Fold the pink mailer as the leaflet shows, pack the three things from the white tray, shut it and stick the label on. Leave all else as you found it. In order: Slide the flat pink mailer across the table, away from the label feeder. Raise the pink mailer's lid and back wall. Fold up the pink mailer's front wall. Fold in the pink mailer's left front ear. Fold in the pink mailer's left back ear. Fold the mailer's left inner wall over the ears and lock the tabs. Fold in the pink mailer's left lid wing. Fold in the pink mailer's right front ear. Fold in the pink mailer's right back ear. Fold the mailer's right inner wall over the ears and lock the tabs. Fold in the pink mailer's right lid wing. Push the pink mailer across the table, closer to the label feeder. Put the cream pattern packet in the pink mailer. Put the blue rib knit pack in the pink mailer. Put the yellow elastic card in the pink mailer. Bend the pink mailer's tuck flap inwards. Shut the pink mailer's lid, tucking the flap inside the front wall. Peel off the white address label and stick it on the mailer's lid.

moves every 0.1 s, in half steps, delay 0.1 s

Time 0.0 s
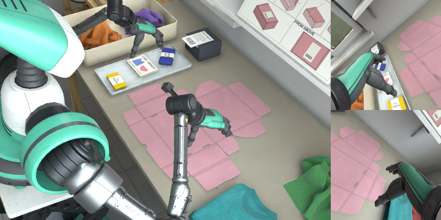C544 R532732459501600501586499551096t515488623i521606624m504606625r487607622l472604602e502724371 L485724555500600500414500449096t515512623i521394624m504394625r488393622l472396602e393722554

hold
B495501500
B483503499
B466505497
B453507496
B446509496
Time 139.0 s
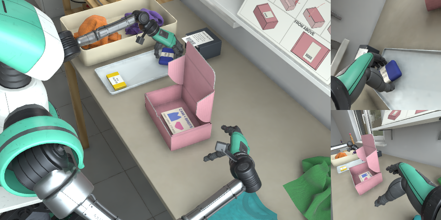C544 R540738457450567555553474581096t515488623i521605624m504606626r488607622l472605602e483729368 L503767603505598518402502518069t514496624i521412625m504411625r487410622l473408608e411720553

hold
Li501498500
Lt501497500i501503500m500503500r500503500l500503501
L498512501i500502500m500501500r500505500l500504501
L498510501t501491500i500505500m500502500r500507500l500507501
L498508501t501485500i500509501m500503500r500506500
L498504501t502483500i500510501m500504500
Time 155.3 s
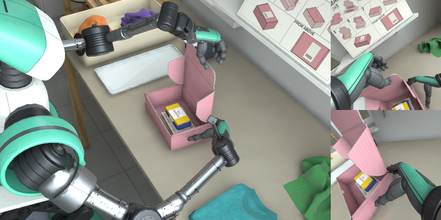C544 R533757489440558555569502573096t515488623i521605624m504606626r488607622l472605602e484734386 L538695502521598495410517460030t515476625i521431625m504431625r487430622l472428610e445699533

R483500501 L502536504
R485500501 L504548503
L504544503
L501528502
hold
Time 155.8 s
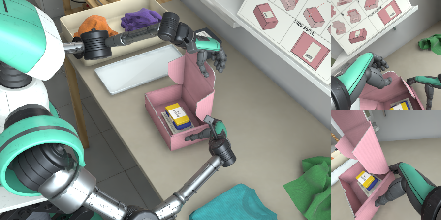C544 R531757489440558555569502572096t515488623i521606624m504606626r488607622l472605602e483735384 L538705502521598495410517460030t515476625i521431625m504431625r487430622l472428610e443704534

hold
Lt500496500i500503500m500503500r500503500l500503500
Lt500494500i500505500m500505500r500505500l500505500
Li500505500m500505500r500505500
Lt500495500i500505500m500505500r500505500l500505500
Lt500495500i500505500m500505500r500505500l500506500
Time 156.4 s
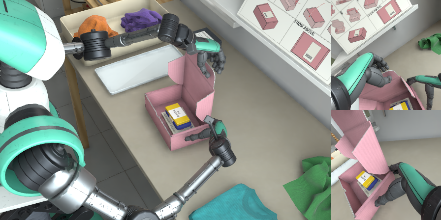C544 R531757489440558555569502573096t515488623i521606624m504606626r488607622l472605602e483735384 L538705502521598495410517460021t515471625i521435625m504435625r487434622l472432610e443705534

Lt500495500i500505500m500505500r500505500l500506500
Lt500495500i500505500m500505500r500506500l500506500
Lt500495500i500505500m500506500r500506500l500506500
Lt500494500i500505500m500506500r500506500l500506500
Lt500494500i500506500m500506500r500506500l500506500
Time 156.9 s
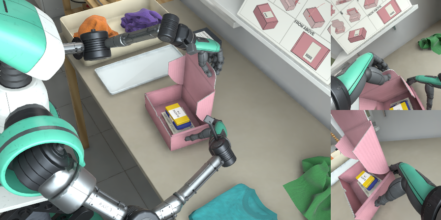C544 R531757489440558555569502573096t515488623i521606624m504606626r488607622l472605602e483735384 L538705502521598495410517460007t515465625i521442626m504443626r487442622l472441610e443705534

L499500498501500497500t500494500i500506500m500505500r500505500
Ri499500500 L489502494506500484500t500495498i500502499m500501499r500506500l500505499
L475506490511500473500t502486494i500505497m501502498r501503499l501502499
L467510487514500465500t503478490i499508495m501504497r501504498l501502499
L469512486516500464500t503476490r501504498
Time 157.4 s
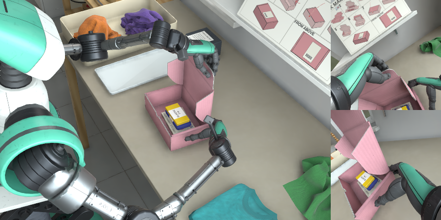C544 R531757489440558555569502573096t515488623i521606624m504606626r488607622l472605602e483735385 L537705502531595499412528461000t515462625i521447625m504447625r487448623l472446610e439708537

Ri501500500 L472514487516498464500t502478491i499509496m500505498
L473516489516498464500r501504498l501503499e457530522
L473518489514498465500
L473522490514500465500
L475524490514500465500l502504499
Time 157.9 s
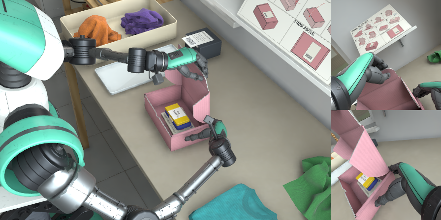C544 R531757489440558555569502573096t515488623i521605624m504606626r488607622l472605602e483735385 L529706498562577513428562469000t515460624i521446625m504447625r488447622l472444610e429717543

L475528490516498464500
L476530491514498465500
Ri500501500 L479532492514498465500e464530504
L487536495514498465500t502481492i499512496m501506497e467526500
L492538497513498463500e471526496
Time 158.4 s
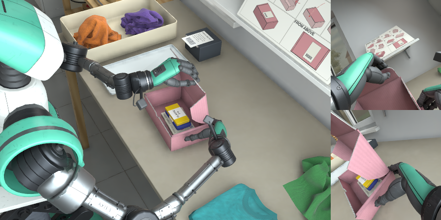C544 R530757489440558555569502573096t515488623i521606624m504606626r488607622l472605602e483735385 L523709495583551523452586481000t515459624i521445625m504446626r488447622l472443610e419725545

L498542501513498463500e476526491
L501546502514500465500e482524491
L504548503513500467500e490520487
L503546501511500471500t501486495i500508497m500505498r500504498l500502499e498518486
L499540498509496481500t500495498i500503499m500502499r500501499l500499500
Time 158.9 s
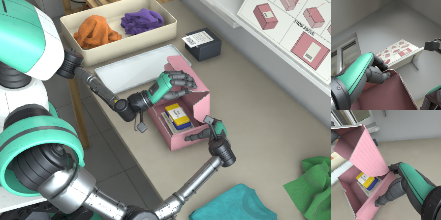C544 R531757489440558555569502573096t515488623i521606624m504606626r488607622l472605602e483735385 L522717495594520527481598494000t515459624i520447625m505446626r488447622l473447609e414730543

L496532495505496491500t500500499i500499500m500499500r500499500l500498501
L496526495501496497500t500500499i500498500m500499500r500498500l500496501
L496524495499496498500t500499500i500499500m500501500r501500500l500499500
L498526496t501500500m500501499r500501500l500498500
L501528497t501503500i500498500m500499499r501499499l500496500
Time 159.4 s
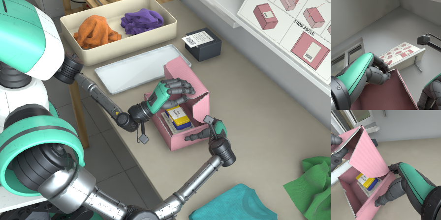C544 R530757489440558555569502573096t515488623i521606624m504606626r488607622l472605602e483735385 L521723494594511531489599498003t515461624i520443626m504443627r488443623l473444610e414733540

L504528498499500503500t501509499i500491499m500491499r500493499l499489500
L504530500t500515500i500487499m500487499r500488498l499487500
L504528500t499512500i500487498m500490498r500489498l500490499
L504522500t499506500i500491498m500495497r501492498l500494499
L499500498496500506500i501496499
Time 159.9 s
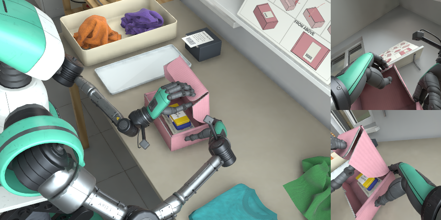C544 R531757489440558555569502573096t515488623i521606624m504606626r488607622l472605602e483735384 L521728494594512531489599497033t515475624i520428625m504426626r487428622l472431609e413735539

L494474496493500514500t500499500i501499500m500503498
L497448504490500522500i501502501m500505499r500501499e498484519
R504494498t500502501i500498501m500497500r500497500l500498501 L507434510488500530500i500504501m500506500r500502500e506476522
R524468484t500507502i500493502m500492500r500491500l501494503 L516436521486500535500i500505501m500506500r499503500e512472521
R542438472t500511501i500489501m500488499r500488500l501492504 L519446531484500536500i500504500m500506500r499504501e514470520
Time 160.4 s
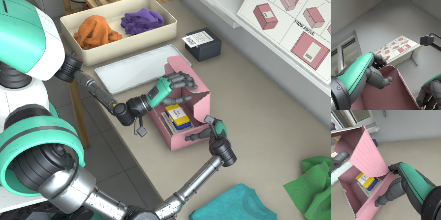C544 R531756488440558555569502573096t515488623i521605624m504605626r488606622l472603603e483735384 L522719495591530530472595489031t515475624i521428625m504429624r488427620l472429609e413732541

R539428475503498496500t500512501i500489501m500489500r500489500l500495503 L507464548486500531500m500503501
R524436489507496490500i500493499m500495500r500495500 L489480565489500527500m500500501r500502501
R512446497513494481500i500499499m500497500r500497500 L467490586489500523500
R508450498519492474500t500495500i500502500m500499500l500496502 L456492600490500520500t500501500m500498500r500499500l500499500e424448564
R506458499521492470500t500501500i500497501m500496500 L453494608491500519500e415436564
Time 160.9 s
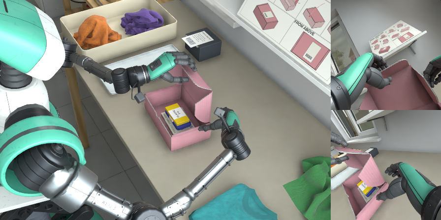C544 R539741484443560557567493574075t515503626i521592626m504593625r488594622l472597606e488730384 L520713509581554525450584479028t515475624i521431625m504432625r487431622l472429609e409724551

R506464499520490468500t500498499i500499500m500499500 L456492609491500519500e412428557
R504470500520490468500t500500499 L458494608492498521500e413426545
R504470498520490468500t500498498 L462492606492498521500t500504500i500496500m500496500r500497500l500496500
R502474499521490470500t500500499i500501499 L472494591490500522500t500510500i500490500m500490500r500491500l501492500
R502474499521490470500t500508501i500496500m500498500 L486496569487504524500t500510500i500490500m500490500r500490500
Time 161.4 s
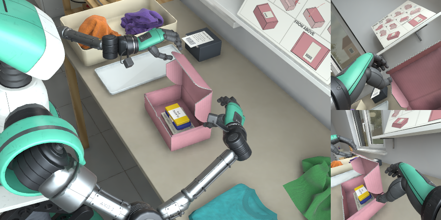C544 R541732484456563564554462575077t515499625i521592626m504592625r488593622l472594608e486731384 L509711537570569521437572473030t515476624i521431625m504430625r487429621l472428609e386706564

R502472499521490470500t500502500i500500499m500501500 L501500544483510526500l500494500
R502470499521490470500i500501500m500501500 L512502525481516525500l500496500
R502468499518492476500i500502500 L514504516478522524500
R498466501512496483500 L512506512476524524500
R482468513505498491500 L511508510475524523500
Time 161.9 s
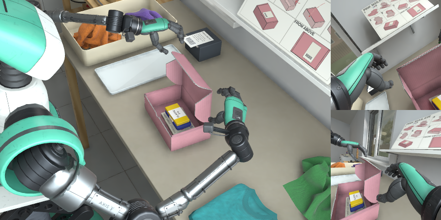C544 R541725484466561572535437570075t515502624i521592625m504592625r488593622l472594608e485733387 L508712548555584503420553471050t515486624i521421625m504420625r487419621l473418609e382697566

R466472522e499502494 L513512509477524522500
R474482519e499502494 L511516510476526520500
R488492508e498500496 L511520510476526520500
L513524509479522516500
L514528507484518512500
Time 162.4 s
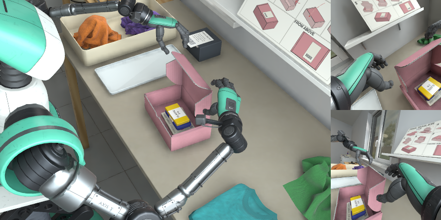C544 R537719488468561573532435569075t515501624i521592625m504592625r488593622l472594608e485734386 L511716550534590472406530482050t515486624i521421625m504420625r487419621l473418609e388696566

L513542500491510509500
L514550496497504504500
L508536494
L503514496
L500500500500500500500
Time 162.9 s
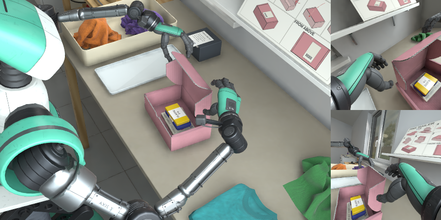C544 R537719488468561573532435569075t515501624i521592625m504592625r488593622l472594608e485733386 L514725550527589465404524487050t515486624i521421625m504420625r487419621l473418609e393700565

hold
hold
R492500517498498501500t500502500i500498500m500497500r500497500l500498501 L509498481m500501500r500501500l500501500
R485500534496498502500t500506500i500497500m500499500 L515498462
R482500537496496500500t500502500i500498500m500498500r500498500 L514498458499500498500t500499500
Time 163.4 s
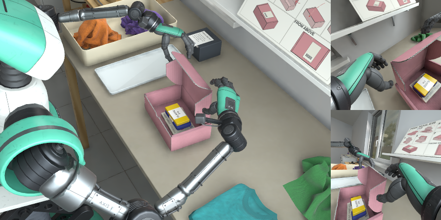C544 R536719489468561572532435569075t515502624i521592625m504592625r488592622l472593608e485733387 L514725549527590465404524487050t515486624i521421625m504420625r487419621l473418609e394700565

R482502528t500506500i500496500m500498500r500498500 L504498467501500497500t500498500i500502500m500502500r500502500l500501500
R481504516499498494500t499500500i500499500 L486502475505500491500t501495500m500501500l500501500
R477508502505498487500t500500501l500499500 L470508479511500486500t501488499i499505500m500502500
R468508488509496476500t500498500 L460512481515500480500t502482497i499509499m500504499l500501500
R460512481512496470500 L458514482516500477500t501503501i500500501m500501501
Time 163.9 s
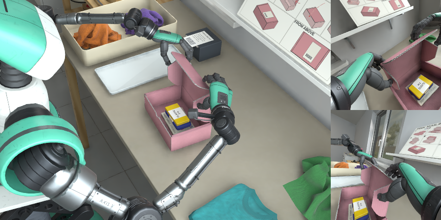C544 R532720495469563571528435570067t514506624i521588625m504589625r488589622l472591609e484734389 L514726541532589468405530488043t515481624i521423625m504422625r487422621l473419609e392701565

R460514481514496469500l501500500 L463516482515500480500
R463518482515496471500t500502500i500498500m500499500 L468518484512500483500t500514502m500498501
R466518485514496474500t501507500i500494500m500497500r500493500l500494501 L472518487512498483500t500505500i500499500
R467522487514496474500t500506500i500494500 L473522489512498483500t500501500
R470524488512496474500t500503500i500495500l500494500 L474522488510498484500
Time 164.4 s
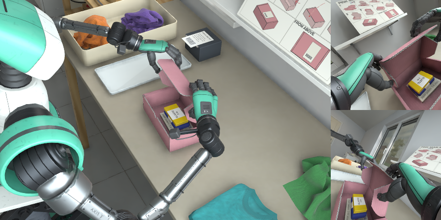C544 R522724490484560578505421561065t515507624i521589625m504587625r488586622l473587609e475742384 L504730537549585481413549493047t515485624i521422626m504423626r487422621l473420609e379700565

R470526488512496474500t500499500l500498500 L476524487510498484500t500499500
R474528488512496474500t500498500i500496500m500501500 L479526488510498484500i500502500
R475530490511496473500t500498500i500497500 L478524490510498484500e472514491
R478532490511498473500t500498500 L473504504e470488497
R480532490510498478500 L469478514t500497500i500501500m500503500r500502500l500503500
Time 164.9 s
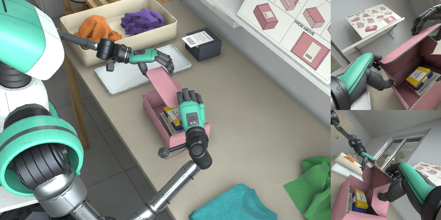C544 R516730487495554584486416553065t515507624i521589625m504587625r488582622l473584609e465748382 L499736534560580489420560497047t515484624i521421626m504423626r487422621l473420609e371703563

R485532487499502498500t500498500i500498501m500501500r500502500l500502500 L471446514501496502500t501492499i500504499m500503499r500503500
R490532483490506520500t500498500i500499501m500501500r500505500l500506500 L478420504502492504500t501484498i500508499m500505499
R494536478482508533500t500494500i499502501m500505500r500511500l500510498e492496460 L485404496502486508500t500499500i500503500m500501500
R496540478481508535500t500497500i499498500m500502500r500508500l500504499 L492404493501480511500
R493542477481508535500t500493500i498503500m500506500r500510500l500507497 L506432480501474515500
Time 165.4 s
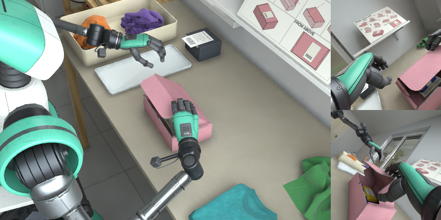C544 R512738482495556582492418556075t515503624i522594625m504593625r488590622l472592608e458750377 L492719536558581494419558491032t515475624i521427625m504426625r487425621l473423609e364691564

R493540477481510535500t500496500i498501500m500502500r500504500l500504498 L521462464501470515500
R505526482481510535500t500492500i498506500m500506500r500507500l500507497 L536482441500468518500t500502500
R516514488479508536500t502490499i498501500m500501500r500502500l500501500 L550486423501468517500
R533492495481510535500t501491499i498503501m500506500r500507500l500504498 L559490408501472515500e691572455
R540484501481510535500t501496500i498503500m500503500r500504500l500503498 L560494406501478513500e673538441
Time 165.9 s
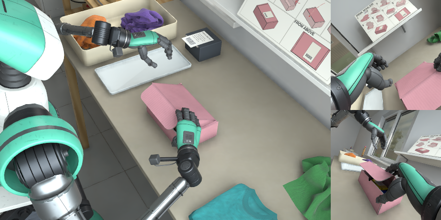C544 R512744478482565574520429568090t515496624i521600625m504601625r488598622l472598606e458747369 L500710523546589508417546469040t515481624i521426626m504426625r487425621l473423609e390708563

R538480506483510534500t500495499m500506500r500506500l500505497 L551496412502486508500e636518441
R536482510483508534500t500498500i499502499m500501500r500503500 L540500421e597510448
R535486513483508534500t500497499i500506498m500502500r500504500l499506497 L533502429
R539490513482510533500i500507497l499506497 L530504433
R543496515482510533500i501506497 L528506436
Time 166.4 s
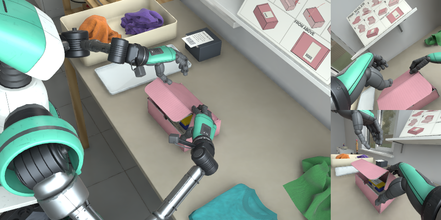C544 R521740480466567566545450574096t515490624i520605624m504606625r488605622l473601604e471741370 L511710501541591512417542462040t515481624i521426626m504426625r487425621l473423609e422714549

R545504516482510533500i501502499r500501500 L522506443
R547514520483508534500i501500500 L513506465
R547524520482508533500m500499501 L505502487
R539530522482510533500
R529532520482510533500m500499500 L498498501
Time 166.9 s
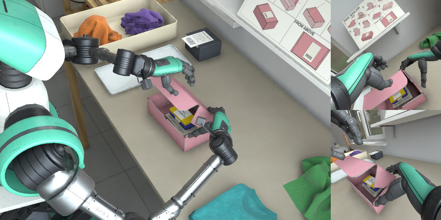C544 R531742484452565559560475576096t515488623i521604625m504607625r488607622l472605602e481735379 L515712492541591512417542462040t515481624i521426626m504426625r487425621l473423609e432715541

R522538518484508532500
R515546517487508528500
R501554515489506519500m499497500
R488564512
R491536509m499497501
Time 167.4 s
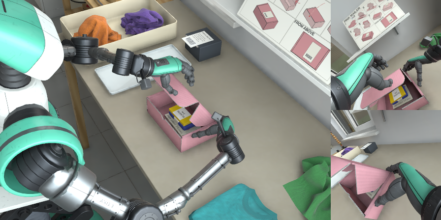C544 R535754489440558555568501573096t515488623i521605625m504607625r488608622l472605602e485733388 L515712492541591512417542462040t515481624i521426626m504426625r487425621l473423609e431715541

R495512503m500500501
Ri500502499
Ri500503499m500501500
hold
hold
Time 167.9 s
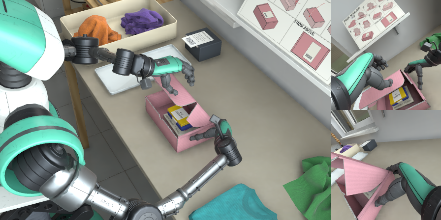C544 R534757489440558555568502573096t515488623i521604625m504606626r488607622l472605602e484734389 L515712492541591512417542462040t515481624i521426626m504426625r487425621l473423609e431715541

R500498500500496500500i500501500 L505520491500492500500
R500498500500490500500 L507538481500484500500
R501498502500488500500 L502550481500486500500e509516481
R500498500500490500500 L494552487e493516494
R498498501500494500500 L495554498e484518503
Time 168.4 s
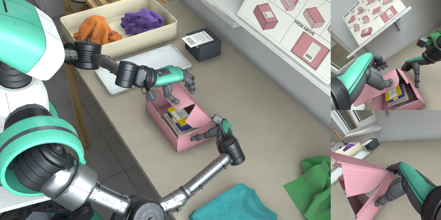C544 R534757489436558551563502577096t515488623i521606624m504606625r488607622l472605602e486733391 L516719489540590515421542456040t515481624i521426626m504426625r487425621l473423609e433717538

L501554502
L510554507
Ri500499500 L515548508t500499500
L512530507
hold
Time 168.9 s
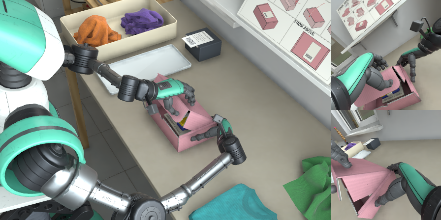C544 R534756489435558549562502578096t515488623i521607623m504606625r488607622l472605602e486732392 L517732490539591515420542456041t515483624i521426626m504426625r487425621l473423609e429722538

Lt500497500
R500500500i501497501
L503502501503500496500t500496500
Ri501496502 L506510504507498488500
L509520505512498479500
Ri500495502 L503530501510500480500t500496500
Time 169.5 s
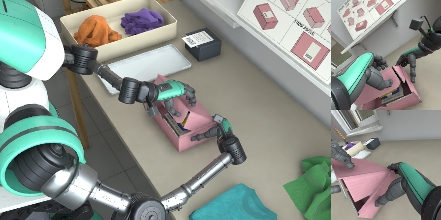C544 R534756489435558549562502578096t515488623i521608623m504606625r488607622l472605602e486732392 L518733490542589517422545457041t515482624i521426626m504426625r487425621l473423609e428723539

L495536498508502485500
Ri500494502 L489540494506500489500e484512503
Ri500494502 L485540492505500491500
Ri500494502 L480536490507500490500
Ri500493502 L479530488506500489500t500499500i500499500m500499500r500499500l500499500
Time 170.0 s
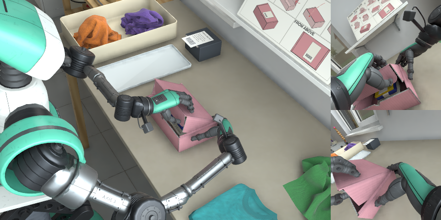C544 R535756489435558550562502578096t515488623i521607624m504606625r488607622l472605602e486732392 L517741490553582523428557460039t515480624i521426626m504425625r487425621l473423609e424726539

L485518492500500500500
Ri500494501 L492508497493500514500t500499500i500499500m500500499r500498500l500498500
Ri500494501 L498500501488498526500i500500499
L501500502486498531500t500499499i500499499m500500499r500498500l500498500
Ri500493502 L502498504483498534500l500498500e518488496
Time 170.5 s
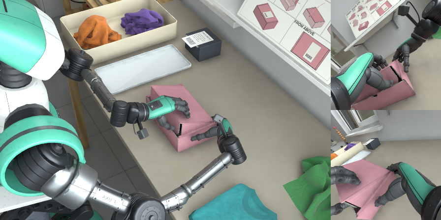C544 R534756489435558550562502578096t515488623i521603624m504606625r488607622l472605602e486732392 L513746488549584521426553459047t515484625i521422626m504421625r487422621l473421609e423728538

Ri500492503 L501500502483500534500t500499499i500498500m499500500r500498500l500497500
Ri500491503 L497502499482500533500m500500501
Ri500491502 L496506497480500534500t500502500i500498501m500499501r500498500l500497500
L497510499480500534500t500503500
Ri500497500 L499514498480500534500t500503500i500499500m500498500r500498500
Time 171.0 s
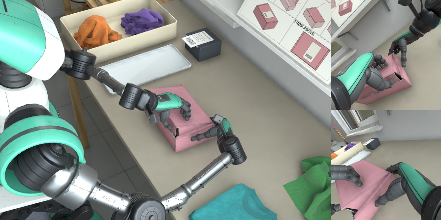C544 R534756489435558550562502578096t515488623i521597627m504606625r488607622l472605602e486732392 L512746487522597507415523452049t515484624i521420625m504421625r487420621l473418609e427726536

L497522499483500530500m500498501
Ri500499500 L497526499486500526500m500498501
Ri499500500 L497520499492500515500
hold
hold
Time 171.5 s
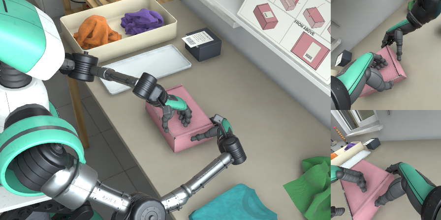C544 R534756489435558550562502578096t515488623i521596627m504606625r488607622l472605602e486732392 L510751487499600494413496451054t515487624i521419625m504417625r487419621l473417609e429727533

L499508498
Lm500502500
hold
R504496498t500502501i500497501m500497500r500497500l500498501 L499504498t500497500i500503500m500503500r500503500l500503500
R521476492t500507502i501495500m500492500r500491500l500494503 L499482498t500491500i500508500m500508500r500508500l500509500e509488505
R538454487t500511501i501493499m500488500r500488500l500492504 L498456501t500488500i500512500m500511500r500512500l500513500
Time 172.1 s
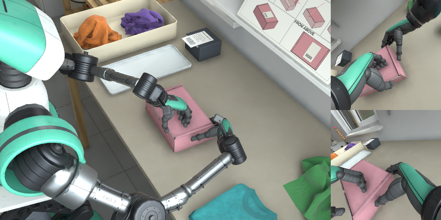C544 R535756489435558549562502579096t515489623i520595627m504605625r488605622l472603603e486732392 L510751487498600494413496451052t515486624i521420625m504418625r487420621l473418609e429727533

R534440484501498497500t500512501m500488500r500489500l500495503 L498436514503500496500t500489500i500511500m500511500r500511500l500506500
R518442487500494496500t500510500i500494499m500488500r500489500 L493436532506498495500t500497500i500505500m500504500r500505500l500505500
R505452491499488489500i500491499m500488500r500489500 L485440558513498490500t500498500i500503500m500504500r500503500
R497462495499482483500t500504498i500489500m500488500r500489500l500495502 L480444580517498483500t500501500i500501500m500499500l500503500
R496474497499476478500t500508499i500489500m500488500r500489500l500490503 L478454594517496481500t501493499i500504499m500502500
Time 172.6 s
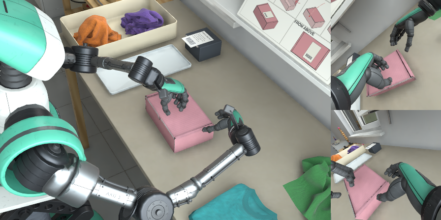C544 R540743486436562546557499582066t515503625i521583625m504586625r488587622l472597606e491726393 L509736495504600500413503450030t515476624i521432625m504430625r487431621l472429609e430722538

R495480498500472476500t500511500i500488500m500488500r500488500 L479464601520496482500t500498500i500501500m500503500e440476561
R493482499499472474500t500512500i500490500m500488500r500488500l500491501 L481474602522496481500t501494499i500503499m500502500e433476560
R492484497499472474500t500511500i500494500m500495500r500489500l500489500 L484482602522496481500t500501501i500498501e426480555
R492486497499472474500t500510500i500497500m500495500r500494500l500487500 L486492602520496482500t500497500i500501500e421484548
R493484499499472474500t500506500m500499500r500497500l500487500 L492494605519496480500t500491498i500504499m500502499
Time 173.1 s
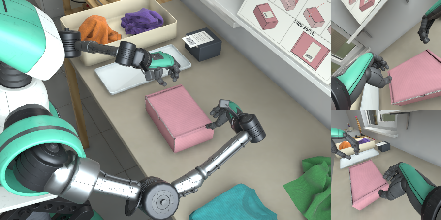C544 R539739484442576530535490593036t515518624i521568626m504571625r488570622l472581609e495721396 L504728522521596518418527450024t515472624i521434625m504432625r487432621l472430609e414717553

R491486500499472474500t500503499i500496499m500496499 L496498605519496480500t500502500i500499500m500501500
R490486498498472477500t500501500i500499500m500498500l500498500 L499500606520496482500
R489484501498474477500m500499500l500498500 L501500606520498482500m500500501
R487484501498474477500t500508499i500497500m500499500 L502500607520498482500
R486484504500472476500t500502500i500501500 L503500605519496480500e445476515
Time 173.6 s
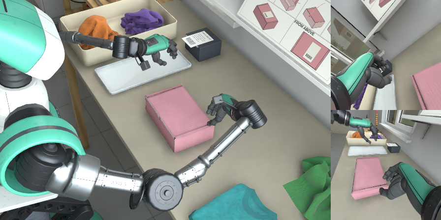C544 R537736484455588516508486599029t515523624i521567625m504568625r488568622l472571609e497716399 L504727550535587535425549455025t515473624i521433625m504433625r487432621l472430609e395712561

R485486505500472476500t500503500i500499500 L503502600519496480500
R484486508499472474500i500503500 L501504592517496483500
R481488507499472474500e508486503 L501506588516496486500
R482488508499472474500 L501512583516498486500
R482490508498474477500 L502522581515498484500
